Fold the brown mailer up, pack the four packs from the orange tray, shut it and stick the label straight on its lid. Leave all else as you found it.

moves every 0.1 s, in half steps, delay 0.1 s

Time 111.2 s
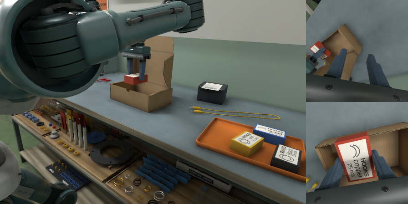C520 R483547450500600499422501563054e518488384 L438511496526594479502522598040e358482479

R493540568e454528545
R511530538
R509512514
hold
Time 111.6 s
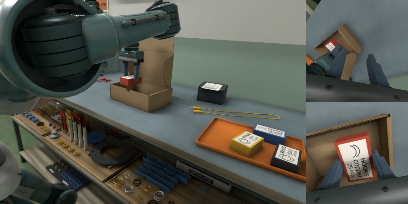C520 R478554464500600500423500563054e507492395 L438511496526594478502522598040e358482479

hold
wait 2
R503498500
hold
R503500500
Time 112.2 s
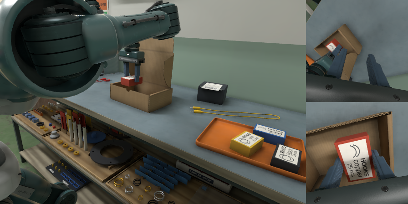C520 R479554465500600500422500563054e508493395 L438511496526594478502522598040e358482479

R501500499
hold
hold
R501528501
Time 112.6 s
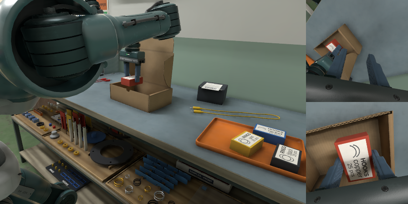C520 R479554465500600500422500563054e508493395 L438511496526594478502522598040e358482479

R503556503
R503572503
R502566504
R500554503500500500500
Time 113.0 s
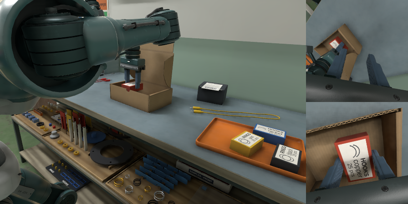C520 R480563465500600500422500563054e508498396 L438511496526594478502522598040e358482479

R500540500500500500514
R500522500
hold
hold
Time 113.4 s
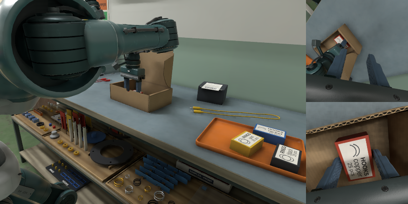C520 R480572465500600500422500563066e507502397 L438511496526594478502522598040e358482479

R500490500
R499446499
R498402493
R489390471
